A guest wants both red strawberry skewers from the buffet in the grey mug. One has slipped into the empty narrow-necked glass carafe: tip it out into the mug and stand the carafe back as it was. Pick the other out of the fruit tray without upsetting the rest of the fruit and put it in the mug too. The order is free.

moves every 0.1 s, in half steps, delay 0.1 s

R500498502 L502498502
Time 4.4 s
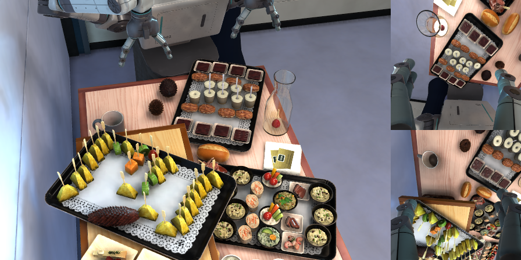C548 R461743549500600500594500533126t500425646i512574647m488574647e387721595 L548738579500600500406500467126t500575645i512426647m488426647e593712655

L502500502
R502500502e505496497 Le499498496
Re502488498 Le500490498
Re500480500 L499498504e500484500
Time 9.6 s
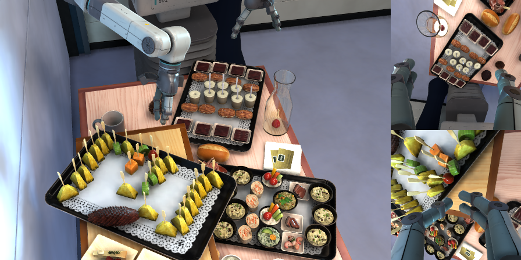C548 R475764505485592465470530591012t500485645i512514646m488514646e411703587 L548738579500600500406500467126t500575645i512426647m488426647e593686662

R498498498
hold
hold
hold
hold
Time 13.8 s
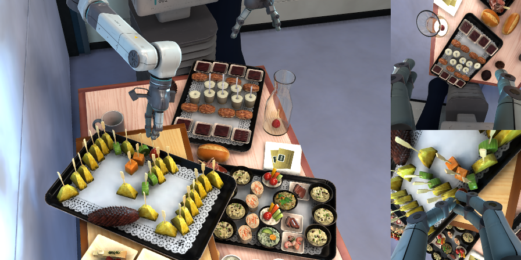C548 R470765492485592464471530591000t500492645i512507647m488502644e416709584 L548738579500600500406500467126t500575645i512426647m488426647e593686662

R536458530500502500500
R536466542500508500500
R524474552500514500500e511476510
R499482561500520500500e490474511
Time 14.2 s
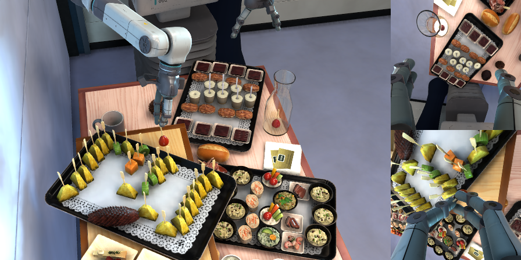C548 R476758498483592465474531592000t500492645i512507647m488502644e419705586 L548738579500600500406500467126t500575645i512426647m488426647e593686662

R471490566500528500500e468476513
R449498569500534500500e453482513
R437504569500538500500e447482516
R435516567502538500500
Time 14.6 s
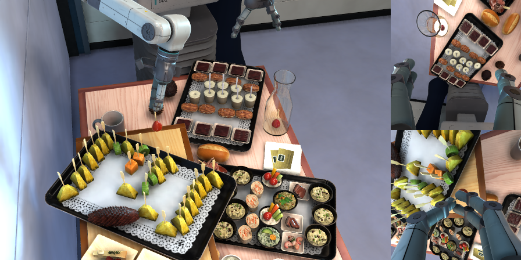C548 R469757512476592468495531595000t500492645i512507647m488502644e411698589 L548738579500600500406500467126t500575645i512426647m488426647e593686662

R435526569502538500500e444506509
R435538569502538500500e441526503
R435546567500538500500e443526505
R437554565500538500500e450520508
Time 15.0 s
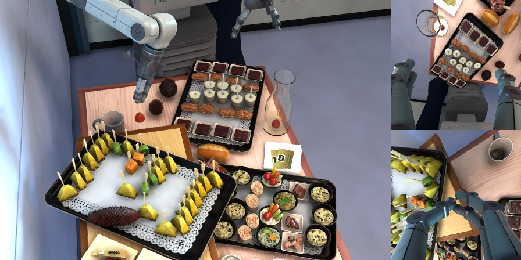C548 R455764527469592477522531593000t500492645i512507647m488502644e397699592 L548738579500600500406500467126t500575645i512426647m488426647e593686662

R437558567502536500500
R437562569502538500500
R437560565502536500500e444544509
R439560563502536500500i500490496m500497499e446548510
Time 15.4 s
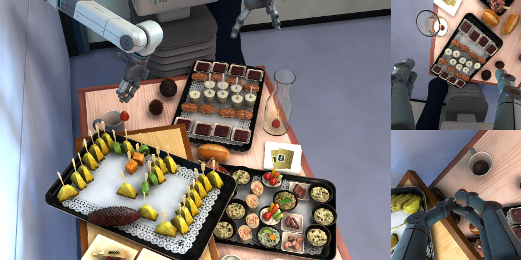C548 R441777541463592486546531583000t500492645i512507647m488502644e384703595 L548738579500600500406500467126t500575645i512426647m488426647e593686662

R447552556500532500500
R456540546500526500500
R473524530500516500500
R487512518502508500500
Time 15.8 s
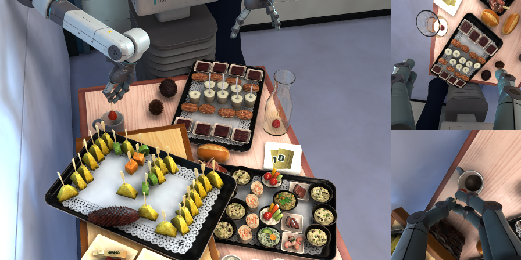C548 R430788552462592494563530571000t500492645i512507647m488501645e373712599 L548738579500600500406500467126t500575645i512426647m488426647e593686662

hold
hold
hold
hold
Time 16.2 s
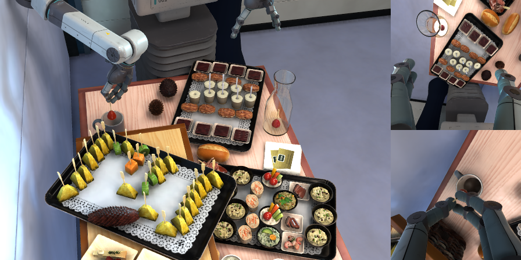C548 R429789553462592496564530570000t500492645i512507647m488501645e371713599 L548738579500600500406500467126t500575645i512426647m488426647e593686662

R493502507
R486510512498500502500
R483526516
R485538516e490530498
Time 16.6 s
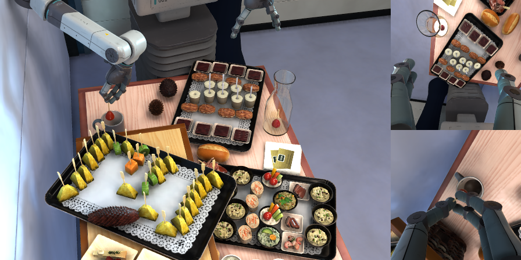C548 R427791554461592495564531570000t500492645i512507647m488501645e370714600 L548738579500600500406500467126t500575645i512426647m488426647e593686662

R491550509e497534491
R497558504e502536484
R502556502e508534485 Le499504496
R499554504e508530487
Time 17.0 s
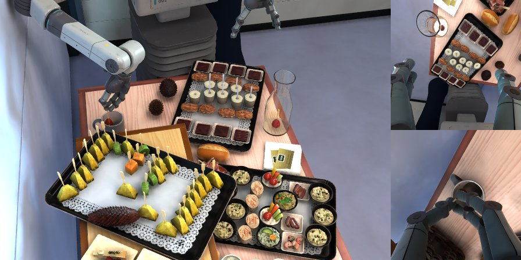C548 R425803556461592495564531570000t500492645i512507647m488501645e368720600 L548738579500600500406500467126t500575645i512426647m488426647e593686662

R502544502
R502536502
R502524502
R500512502
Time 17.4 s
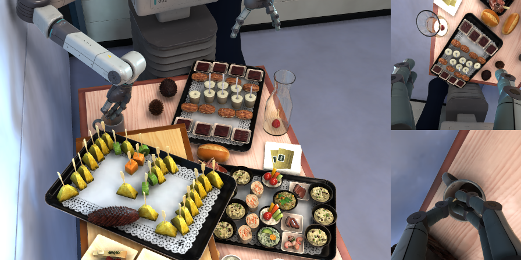C548 R425813555461592495564531570000t500492645i512507647m488501645e369725598 L548738579500600500406500467126t500575645i512426647m488426647e593686662

hold
hold
R502496502
hold
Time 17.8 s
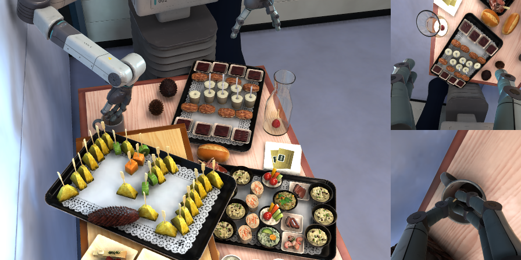C548 R425814556461592495564531570000t500492645i512507647m488501645e369726597 L548738579500600500406500467126t500575645i512426647m488426647e593686662

hold
hold
Rt500513493i500484492m500492496 Le504512490
Rt500522487i500477487m500485492 Le513530484
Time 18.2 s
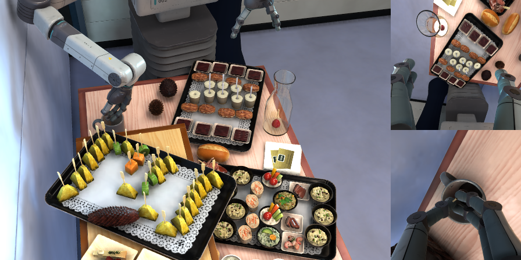C548 R425814555461592495564531570000t500492645i512507647m488501645e370726597 L548738579500600500406500467126t500575645i512426647m488426647e593686662

Rt500524486i500475486m500484491 Le518544476
Rm500485491 Le520552475
Le516548476
Ri500474485 Le512548476
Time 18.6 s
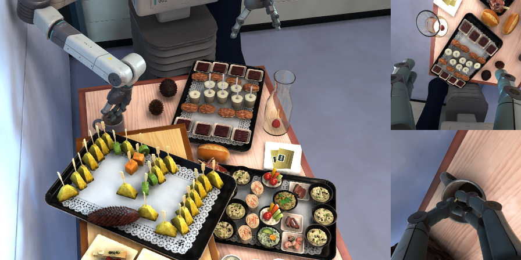C548 R425814555461592495564531570000t500494644i512507647m488498643e370726597 L548738579500600500406500467126t500575645i512426647m488426647e597694658

Le508546475
Rt500519490i500478488m500488493 Le508548477
R500490502t500508496i500490496m500495497 L507510507500504500500
R502482502t500499500i500501500m500501500 L517526511502510500500
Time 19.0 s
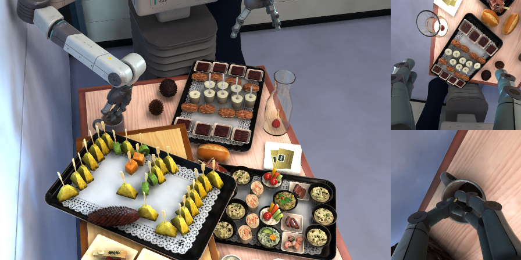C548 R425814556461592495564531570000t500494644i512506647m488498643e370725597 L548738579500600500406500467126t500575645i512426647m488426647e600704654

R504458499i500501500m500501500 L530546517502516502500
R507436493t500499500i500501500m500501500 L541566523501522506500
R517420480500494500500t500499499i500501499m500502499 L549580526493526509500
R528416466500488500500t500496500i500504499m500505500 L548582528486526512500
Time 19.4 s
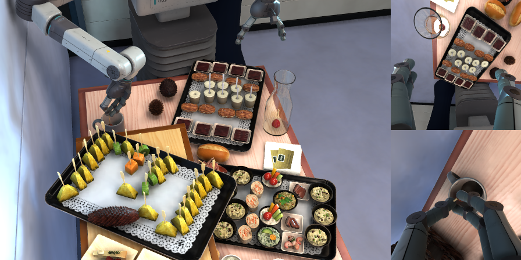C548 R426805554461592495564531570000t500491644i512509648m488500644e369723598 L554750582497600501402497480126t500575645i512426647m488426647e606711657

R534416453500482502500t500489501i500511499m500515502e537462484 L544578527480524513500
R537422445500476502500t500483501i500518499m500521503 L539568524474520512500e552564571
R542426440500472500500t500480501i500518500m500524502 L533558521470518511500e546560578
R544430436500466500500t500480500i500517500m500523501 L527552520468516511500e538550581
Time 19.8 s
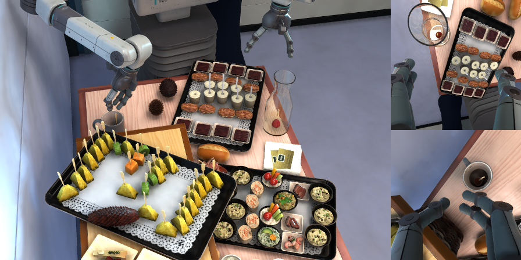C548 R434788543462592489552531579024t500478645i512522646m488516646e375716596 L563767587487598485401487498126t500575645i512426647m488426647e619723672

R545432432500464500500t500481500i500517500m500521500 L524548518466512509500e531542584
R543430430498464500500t500481500i500518500m500520500 L522544518464510509500e525536587
R543432432498464500500t500481500i500518500m500519500 L522540516464510509500e517532584
R542436438498464500500t500482500i500518500m500519500 L520536515465508507500e513528585
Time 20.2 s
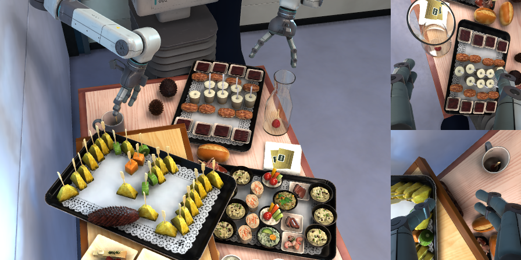C548 R444773527466592480530530590071t500454645i512543647m488542646e384711592 L568777590479590463402481511126t500575645i512426647m488426647e626733691

R535446447498470500500t500485500i500518500m500519500 L516534513465506507500e506522578
R527456456500476500500t500481500i500517500m500519500 L515534510465504507500
R519468469500482500500t500484500i500514500m500517500 L513532508463502504500
R511482483498490500500t500490500i500511500 L511532506463502502500
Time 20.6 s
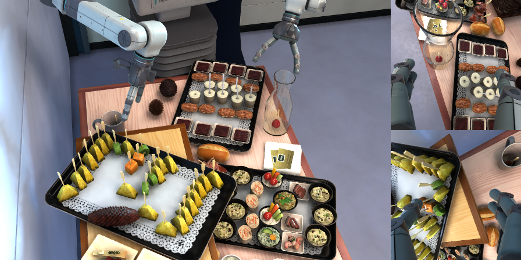C548 R451763516471592474511530595117t500432646i512565647m488566647e393707590 L572785591473577442404481520126t500575645i512426647m488426647e627738709

R503488492498494500500t500496500i500507500m500505500 L512532504463500504500
L512530504463500504500
R498498502 L510528504461498502500
L510526502462496500500
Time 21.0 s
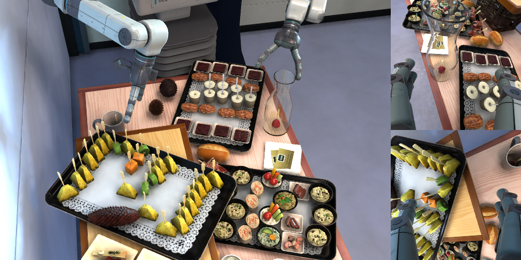C548 R452761514472592472507531595126t500425646i512574647m488574647e395707589 L575792592471557423404486525126t500575645i512426647m488426647e626740721

L508522499467496501500
L504516501473498502500
L498512502478500501500
L504514499476496498500e501520494
